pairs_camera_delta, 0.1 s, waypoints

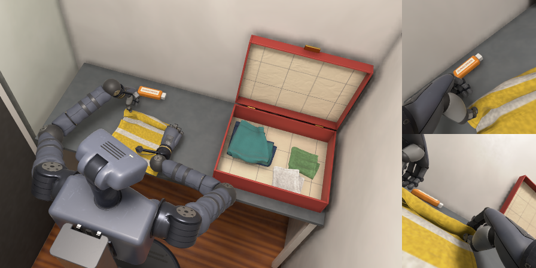R -132 -12 1739, 12 -17 98, 34 -92 -20, 1, tips 16 41 123, 20 59 126, 5 55 126, -13 49 122, -27 51 109. L -320 -128 1774, 0 68 73, -35 68 -64, 32, tips 15 -23 124, 21 -71 125, 4 -70 125, -13 -71 122, -27 -72 109. Base. Camera 1484, 7 -55 -83

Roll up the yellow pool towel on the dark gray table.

R: position x=+1 y=+0 z=+0 grip=-1 thumb thumb_x=+3 thumb_y=+27 thumb_z=-14 index index_x=+0 index_y=-20 index_z=-8 middle middle_x=+0 middle_y=-9 middle_z=-4 ring ring_x=+0 ring_y=+1 ring_z=+0 little little_x=+0 little_y=+0 little_z=+0 | L: position x=-2 y=+10 z=+12 rotation rx=-0.8 ry=+1.5 rz=+1.8 grip=-1 thumb thumb_x=+0 thumb_y=+0 thumb_z=+1 index index_x=+0 index_y=+1 index_z=+0 middle middle_x=+0 middle_y=+0 middle_z=+0 little little_x=+0 little_y=+0 little_z=+0 | base forward=+0 left=+0 turn_left=+0.0
